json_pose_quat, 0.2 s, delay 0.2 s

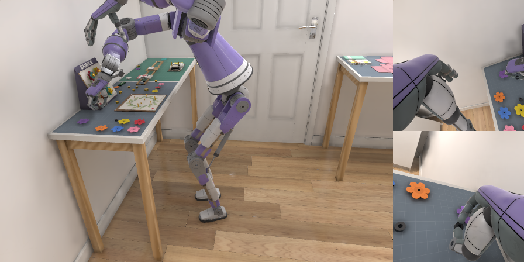R 533 146 846, 4 3 -100, 77 63 5, 3, tips 18 33 106, 18 59 108, 6 45 63, -10 42 56. L 399 326 1180, 0 0 -100, -100 0 0, 96, tips 15 12 123, 21 -106 124, 4 -106 125, -13 -107 122. Base. Camera 214 1371 1346, -9 -87 -48, -99 13 -5
{"right": {"position": [0.533, 0.146, 0.846], "rotation": [0.010, 0.428, 0.903, 0.022], "gripper": 0.003, "thumb": [0.018, 0.033, 0.106], "index": [0.018, 0.059, 0.108], "middle": [0.006, 0.045, 0.063], "ring": [-0.010, 0.042, 0.056]}, "left": {"position": [0.399, 0.326, 1.180], "rotation": [0.000, 0.707, -0.707, 0.000], "gripper": 0.096, "thumb": [0.015, 0.012, 0.123], "index": [0.021, -0.106, 0.124], "middle": [0.004, -0.106, 0.125], "ring": [-0.013, -0.107, 0.122]}, "base": [0.000, 0.000, 0.000]}

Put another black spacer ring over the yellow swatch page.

{"right": {"position": [0.517, 0.087, 0.899], "rotation": [0.011, 0.506, 0.862, 0.022], "gripper": 0.000, "thumb": [0.018, 0.038, 0.104], "index": [0.020, 0.052, 0.105]}, "left": {"position": [0.399, 0.325, 1.180]}}
